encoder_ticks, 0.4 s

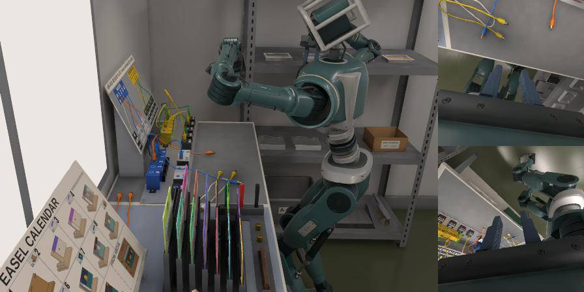R joints 75 110 -30 133 141 -107 -48, 187 -329 351, 3 28 -96, -100 3 -3, 32. L joints 109 46 -83 118 115 -99 -79, 351 151 291, -6 -6 -100, 44 -90 3, 32. Torso joints 381. Base. Camera -242 1587 807, 38 -83 -41, -91 -42 2
2904,3299,1711,3556,3655,833,1502,32,3285,2575,1100,3387,3359,922,1153,32,381,0,0,2048

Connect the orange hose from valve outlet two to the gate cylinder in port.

2904,3298,1712,3555,3655,833,1502,32,3165,2484,1030,3222,3282,1037,1135,32,381,0,0,2048
